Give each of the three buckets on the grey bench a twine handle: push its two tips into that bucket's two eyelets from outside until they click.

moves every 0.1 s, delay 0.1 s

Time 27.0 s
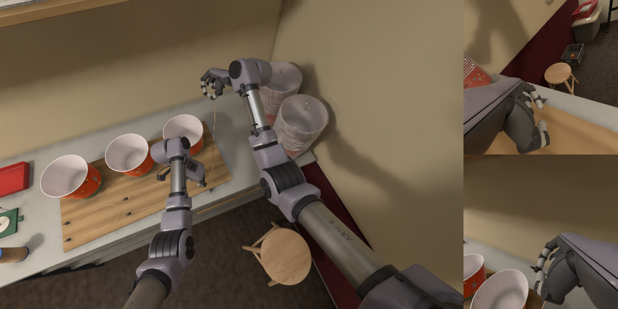C564 R475633376446582481451488586000t515537609i522555611m505545562r488543556l472540551e530614288 L459696311488599494403490522009t515471609i522436610m505457575r489460566l473462560e462632248

hold
R500500500
hold
hold
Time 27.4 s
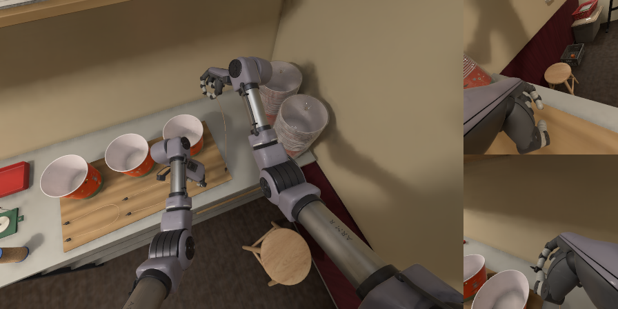C564 R474632376446582481450488586000t515537609i522555611m505545562r488543556l472540551e530613288 L459696311488599494403490522009t515471609i522436610m505457575r489460566l473462560e462632248

Rt509525482i499477480
hold
hold
hold
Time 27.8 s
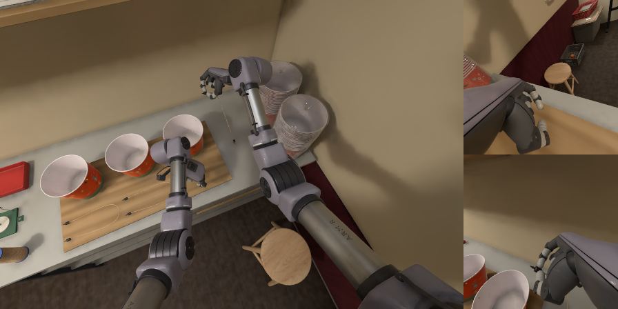C564 R474632376446582481450488586000t516536609i522555611m505545562r488543556l472540551e530613288 L459696311488599494403490522009t515471609i522436610m505457575r489460566l473462560e462632248

hold
hold
hold
R502493496498499501500
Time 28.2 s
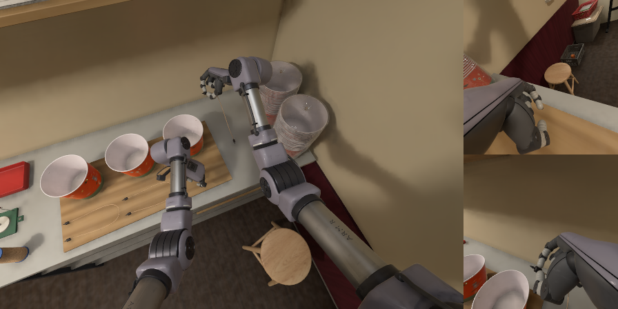C564 R474632376446582481450488586000t516536609i522555611m505545562r488543556l472540551e530613288 L459696311488599494403490522009t515471609i522436610m505457575r489460566l473462560e462632248

R505484490496497502500 L499500500
R510469482492493503500 L497500498
R514457474489490505500 L492500496
R516449470487489506500 L485500492
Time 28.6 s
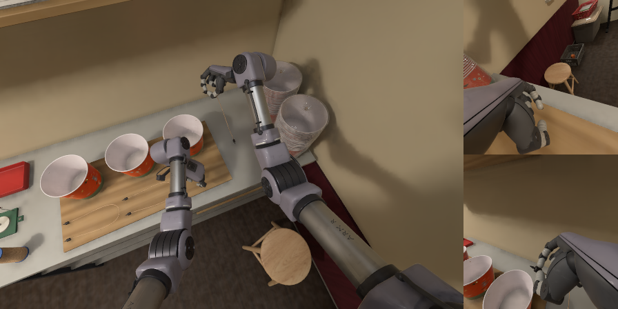C564 R476626372445579474447491584000t516536609i522555611m505545562r488543556l472540551e532614289 L459696311488599494403490522009t515471609i522436610m505457575r489460566l473462560e462633248

R516448467486488506500 L479500490
R515448466485488507500 L476501487
R513451465485488507500 L474501487
R506465462485487506500t506524483 L475500487
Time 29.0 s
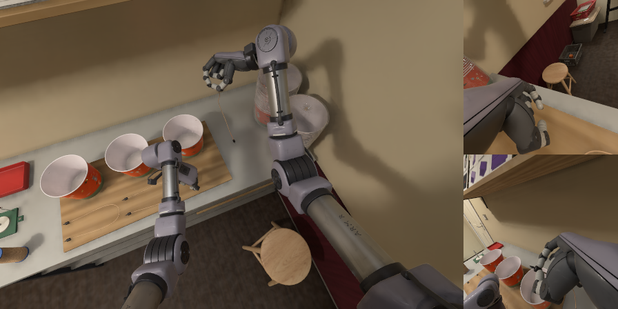C564 R483604358445568452435501576000t517537609i522555611m505545562r488543556l472540551e538611293 L451696307488599494403490522009t515471609i522436610m505457575r489460566l473462560e458636245

R497476458485487507500 L476500488
R489490455485488507500 L482500491
R484497451485487507500 L488500493
R482502450485487507500
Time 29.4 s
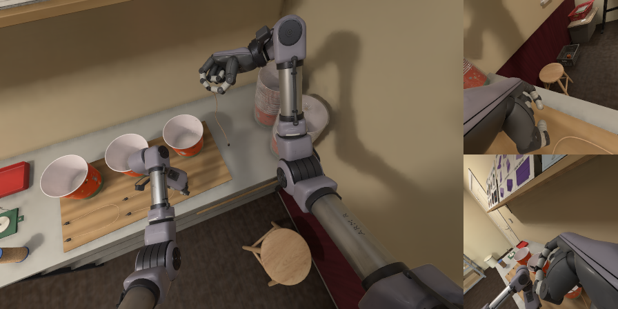C564 R483593340449551431423509563000t517537609i522555611m505545562r488543556l472540551e541613292 L442697302488599494403490522009t515471609i522436610m505457575r489460566l473462560e452638241

R481502451485487507500
R480502456485488506500
R477502462487489506500
R472502470490492505500
